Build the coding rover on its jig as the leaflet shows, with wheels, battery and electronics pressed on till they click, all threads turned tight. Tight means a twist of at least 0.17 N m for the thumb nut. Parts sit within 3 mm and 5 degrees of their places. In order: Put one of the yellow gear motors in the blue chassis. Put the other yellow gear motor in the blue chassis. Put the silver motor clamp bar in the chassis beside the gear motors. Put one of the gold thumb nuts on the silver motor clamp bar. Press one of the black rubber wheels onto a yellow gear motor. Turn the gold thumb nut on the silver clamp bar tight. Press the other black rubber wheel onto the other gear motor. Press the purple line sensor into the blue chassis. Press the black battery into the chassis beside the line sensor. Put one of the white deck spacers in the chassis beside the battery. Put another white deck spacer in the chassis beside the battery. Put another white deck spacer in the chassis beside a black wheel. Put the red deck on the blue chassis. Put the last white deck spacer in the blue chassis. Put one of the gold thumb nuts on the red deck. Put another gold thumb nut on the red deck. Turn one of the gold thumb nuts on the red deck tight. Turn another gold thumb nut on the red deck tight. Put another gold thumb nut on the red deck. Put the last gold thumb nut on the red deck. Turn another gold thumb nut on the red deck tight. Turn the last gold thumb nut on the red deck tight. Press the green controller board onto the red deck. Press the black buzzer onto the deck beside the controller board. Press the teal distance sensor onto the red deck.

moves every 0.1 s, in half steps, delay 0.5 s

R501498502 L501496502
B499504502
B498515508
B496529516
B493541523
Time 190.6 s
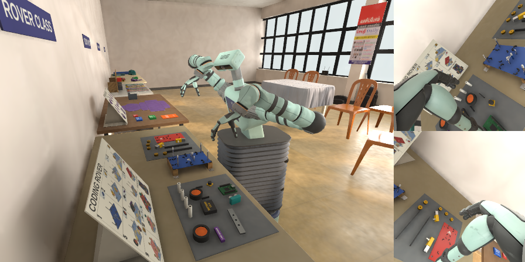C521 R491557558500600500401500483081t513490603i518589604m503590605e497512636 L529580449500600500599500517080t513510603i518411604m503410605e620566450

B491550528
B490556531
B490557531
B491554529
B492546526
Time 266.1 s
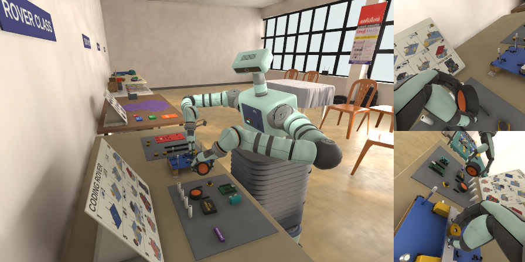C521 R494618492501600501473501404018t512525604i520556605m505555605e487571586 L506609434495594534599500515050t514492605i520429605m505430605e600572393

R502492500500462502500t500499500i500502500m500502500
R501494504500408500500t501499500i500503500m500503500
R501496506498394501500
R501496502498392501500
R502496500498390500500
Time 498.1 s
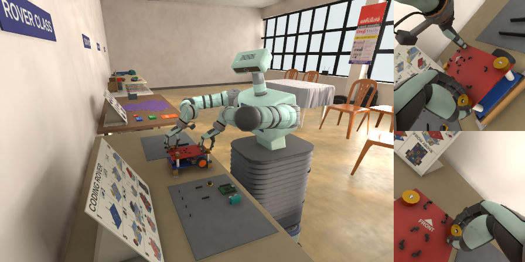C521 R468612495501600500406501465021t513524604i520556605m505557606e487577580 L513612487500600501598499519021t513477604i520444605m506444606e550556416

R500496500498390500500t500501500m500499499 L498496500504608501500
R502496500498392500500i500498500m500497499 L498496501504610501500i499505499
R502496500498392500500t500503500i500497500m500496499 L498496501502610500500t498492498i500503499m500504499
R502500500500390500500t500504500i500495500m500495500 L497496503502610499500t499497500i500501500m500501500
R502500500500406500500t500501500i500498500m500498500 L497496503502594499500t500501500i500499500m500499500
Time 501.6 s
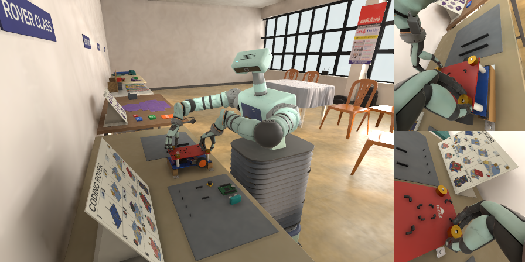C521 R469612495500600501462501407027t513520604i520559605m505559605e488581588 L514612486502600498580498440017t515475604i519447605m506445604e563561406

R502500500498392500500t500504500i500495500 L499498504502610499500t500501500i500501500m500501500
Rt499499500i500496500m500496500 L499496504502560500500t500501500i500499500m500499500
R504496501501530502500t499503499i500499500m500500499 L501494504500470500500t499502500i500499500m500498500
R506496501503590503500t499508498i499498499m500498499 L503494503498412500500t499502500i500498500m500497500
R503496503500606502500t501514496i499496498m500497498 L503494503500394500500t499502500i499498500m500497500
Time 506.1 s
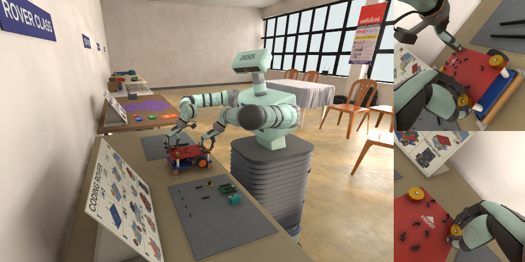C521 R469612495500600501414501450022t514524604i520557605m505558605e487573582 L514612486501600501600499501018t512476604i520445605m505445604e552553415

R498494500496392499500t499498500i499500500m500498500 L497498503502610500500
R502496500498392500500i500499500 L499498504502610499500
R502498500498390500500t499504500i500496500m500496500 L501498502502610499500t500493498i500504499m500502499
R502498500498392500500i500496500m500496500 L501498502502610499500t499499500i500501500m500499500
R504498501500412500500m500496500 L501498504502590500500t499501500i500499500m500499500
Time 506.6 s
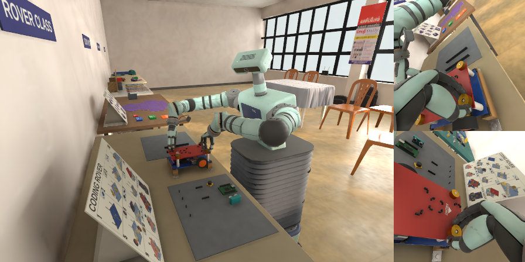C521 R468612495499600501501501400024t513522604i520558605m505559605e488580587 L514612486501600498551498414017t514475604i520445605m505446605e564559405

R504498501501456502500t500502500i500499500m500499500 L501496504502546500500t499502500i500498500m500498500
R504496501t500507498i499498499m500498499 L501496502502514500500t499502500i500498500m500497500
Rt500511497i499496499m500497498 Lt500502500i500498500m500497500
R503496503500500500500t500506498i500499499m500499499
Rt500507498i500499499m500498499
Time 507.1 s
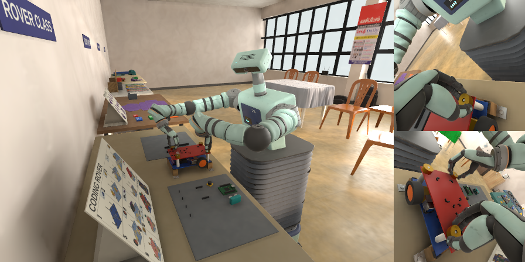C521 R468613495501600499584499446020t513523604i520555605m505555605e489577564 L513612486500600499457499410019t514477604i520444606m505445605e551567415

Ri500498499 Lt500501500
R504496501t500508498i500497499m500496499 Lt499501500m500499500
Ri500497500
Rt499508498 L504498501
hold
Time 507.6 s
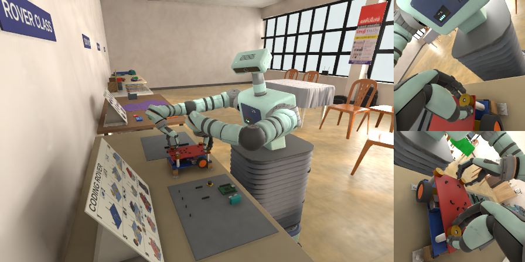C521 R468613495500600499587500450018t513524604i520554604m505555605e489577563 L513612486500600500452500412025t514480604i520441606m505442605e550567416

L504496501
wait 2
R504496501500548500500 L502496500500454500500
R504496501502594500500 L502494500498406500500
R503496503500606500500t500509498 L504494501500392500500
R501496502498608500500t501510497i499497499m500496498 L502496500502392500500
R500496502498606500500t502511497i499496499m500494498 L502498500502394500500
R500498502498604501500t502512497 L504498501500396500500
R502498500500604502500i499495499m500493498e499482522 L504496501500396500500
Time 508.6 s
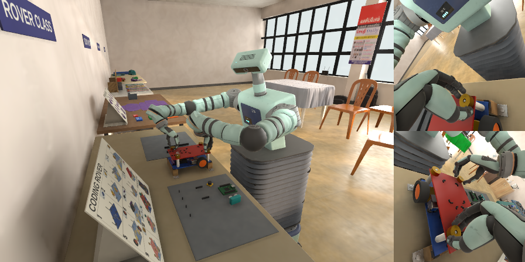C521 R468613495500600500571501430018t512524604i520553605m505555605e488580573 L513612486500600499475499403026t513480604i520441606m505441605e556565410

R502496500500604500500 L501496502500396502500t500498500i500502500m500501500
R502496500498606500500m500492497 L500496502500394502500t500497499
R501496502500608500500t502510498m500493498 L498496501501392502500t500493499i499504499m500503500
R501496502500608500500t501504499i500498499m500497499 L500498502500390502500t501489498i499506499m500505499
R501496502501604502500t500499500i500500499m499500500 L501500502498396500500t501488497i499506498m500505498e424440593
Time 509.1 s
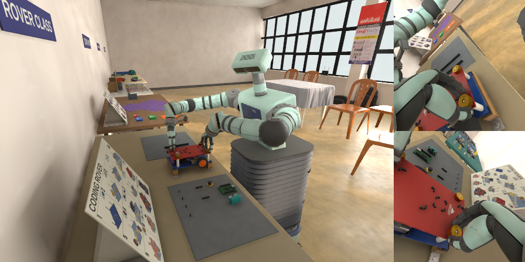C521 R469613495499600501478501402017t512525604i520553605m505556605e488577589 L514612486502600499569498428026t513480604i520441606m505441605e563556406

R501494502501534502500i500501500m500501500 L501498502498466501500t501489497i499506498m500505498
R503494503502446500500t499498500i500502500m500502500 L501498502498554501500t501489497i499506498m500505498
R503494503502402500500t499498500i500502500m500502500 L502498500498596500500
R501494502500392500500t499497500i499502500m500503500 L502498500498608500500i500505499
R500496502500392500500 L502498500500608500500
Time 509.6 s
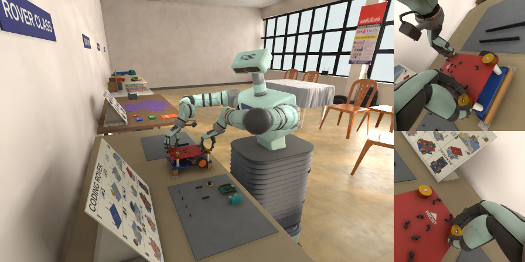C521 R469613495501600500405501468018t512525604i520554605m506556605e486568576 L514612486501600502598499521018t513475604i520445605m505444605e546546422

R500496502500394500500m500501499 L500498500500606500500
R500498502498394500500t501499500i500501500m500499500 L500498500502604500500
R500498502498396500500t501500500i501500500m500499500 L500498502502604500500
R500498502498394500500t501502500i500499500m500499500 L498498501502606500500
R500496500498392500500t501506499i500497499m500498499 L500498502500608500500m500504499
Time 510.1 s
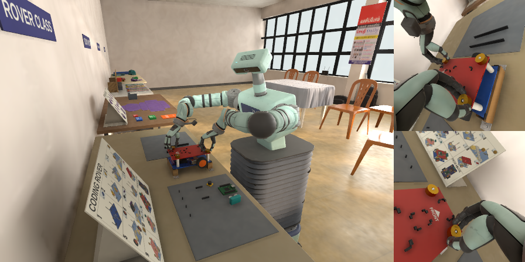C521 R469612495500600501440501420024t512522604i520558605m505560606e487576588 L514612486501600499593499463017t513475604i520446605m506444604e561556407

R502498500500392500500t500504500i500495500m500495500 L501498504500610500500t500495499i499502500m500502500
R504500501500392500500t500499500 L501496504500610498500t499500500i499500500m500499500
R504500501500448502500m500496500 L501496504500552498500t499501500i500499500
R504498501501538502500t500503499i500500499m500500499 L503494505500462500500t498501500i500498500m500497500
R503496503502594500500t500509498i499499499m500499499 L505494503498408501500t498501500
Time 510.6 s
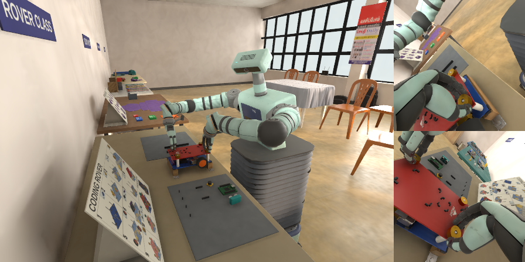C521 R468612495500600500536500407025t512522604i520558605m505559605e488580579 L514612486500600499518499402017t514475604i520446605m506445604e559562408

R503494505500608502500t501511498i499498499m500498499 L503494503498394501500m500499500
R503496503500608502500t502512498i499496499m500497499 L502496500500394500500
R502496500498606500500t503511497i499494498m500495498 L502496500502396500500m500501500
R502496500498606500500 L504498501500398500500t501499499
R504496501500604500500t503512497i499492498m499494498 L501498502500396500500
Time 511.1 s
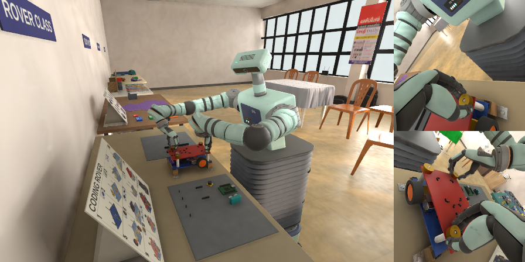C521 R468613495500600501563500422021t513521604i520554605m505555605e488580576 L513612486501600499488499401022t513478604i520444605m506443604e558563409

R502496500500604502500 L500496502501394502500t500498500i500502500m500503500
R502496500500608502500 L500494502501392502500t500498500
R502496500500610502500t502507498i499496499m500497499 L500496502500390502500t500502501i500503500m500503501e423462572
R502496500500610502500t500501500i500500499m501500500 L500500502498390500500t500498500i500501500m500501500
R502494500500566502500t500499500i500501500m501502500 L500500500498434501500t501493498i499503499m499503499
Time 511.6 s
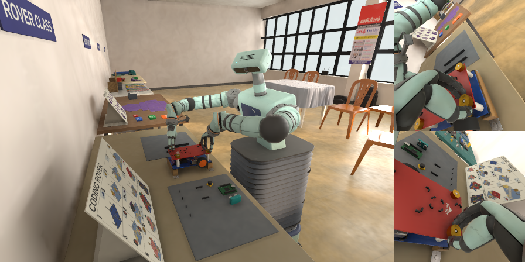C521 R468613495500600501466501406018t512525604i520555605m506555604e487574589 L514612486502600499577498436022t513478604i520444605m506443604e562553407

R502492500500480502500t500499500i500502500m500502500 L502498500498520501500t501486496i499505498m499504498
R504492501500416500500t500499499i500502500m500503500 L502498500498584500500
R502494500500394500500 L502498500498606500500t501487497i500506499m500505498
R502496500500392502500t500499500i500501500 L502498500500610500500t500488497e570532441
R501496502500394502500t500498500i499500500 L500498498500608500500
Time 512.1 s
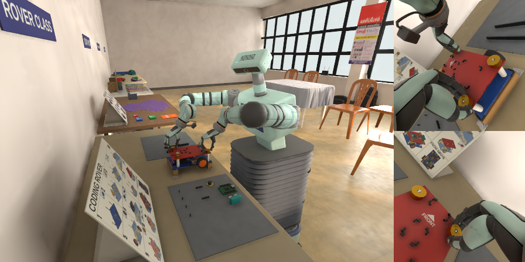C521 R468613495501600500403501476019t512523604i520555605m505555605e486566576 L513612487500600502596499529021t513478604i520445605m506444605e546544423

R500496502498396500500i500500501 L500498500500606500500i499506498m500506498
R500498502498396500500 L498498500502604500500
R500498500500396500500i501501500m500501500 L496498499504604501500
R500498500500394500500t501504500i500499499m500499500 L498496501502606500500
R502498500500390500500t501502501i500496500m500498501 L500496502502610500500t500492498i499504499m500503499
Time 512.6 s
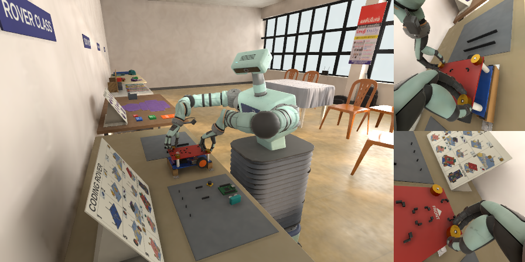C521 R469612495500600501450501413024t512522604i520558605m505558605e487574589 L514612486502600499587498451017t514475604i520446605m505445605e562553407

R504500501500390500500t501503500m500496500 L499496504502610499500t500498500i500501500m500501500
R504500501500418500500t500498500i500496500m500496500 L501496504502582499500t500501500i500499500m500499500
R504498501500502502500t500503499i500500499m500499499 L501494504502500500500t499501500i500499500m500498500
R504498501501576502500t500508498i500499499m500499499 L501492504500424500500t499501500i500498500m500497500
R505496503502604500500t500513497i499497499m500497498 L503492503498396500500t499501500
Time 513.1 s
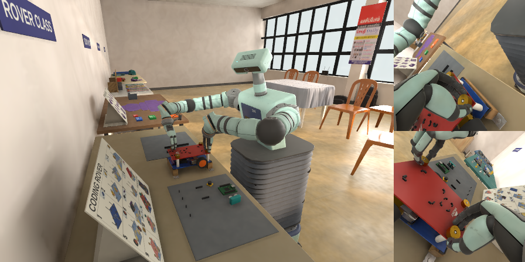C521 R468612495500600500547500412023t512522604i520557605m505558605e488578576 L514612486500600498506498400017t514476604i520446605m505445605e558561409

R503496503500608500500t501513497i499496499m500496498 L504494501500394500500
R501496502498604501500t502511497i499496499m500495498 L502496500500398500500i500499500
R502496500498600501500t503511497i499494498m500493498 L502498500500400500500t500501500i500498500
R502496500500600500500 L501498502500400502500
R502496500500598500500 L500496502501400502500t499499500i500501500m500501500
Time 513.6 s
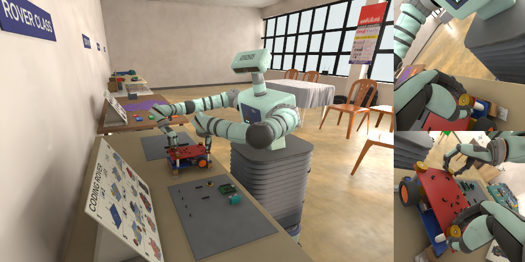C521 R468613495500600501552501415020t512523604i520554605m505555605e487579580 L513612486501600499500499400022t514479605i520444605m505443605e559560408

R502496500500602500500m499493498 L498496501501398502500i500501500
R504496501500606500500t502509498i499495499m499494498 L500496502500394502500t499498500e432472560
R503496503500608502500t501504499i500498499m500498499 L500498502500390502500t500496500i500504500m500504500
R501496502501606502500t500499500i500501500m501500500 L500500502498392501500t500496499i499502500m500501500
R502494500501572502500i500501500m501501500 L500498500498428501500t500492498i499504499m500503499
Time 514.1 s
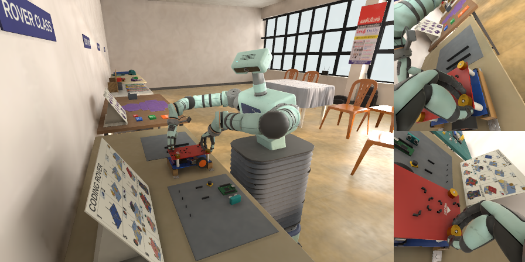C521 R468613495500600501458501409018t513525604i520554605m506555605e487572589 L514612486502600499583498444025t514479605i520442605m505442605e561551408

R501494502501528502500t500498500i500502500m500502500 L500496500498472501500t501487496i499505498m500505498
Rt500499500m500502500 Lt502487496
Lt503486496i499506498
R502496500500498500500 L500496502498502500500t503487497i499506499m500504499
R504496501500462500500 L501498502499538498500
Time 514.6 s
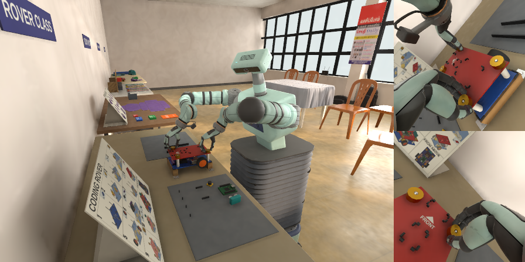C521 R468613495500600500401500483020t513523604i520555605m506556605e487563573 L514612486500600501593500537020t512477604i520445605m505444605e545540427

R504494501500418498500 L501498502500582498500e554554414
R502494500500398498500 L502498500502602500500m500505498
R501496502500392500500 L502498500500608500500
R501498504498394501500t500499500 L502498500500608500500
R499496504498398500500 L501498502502604500500
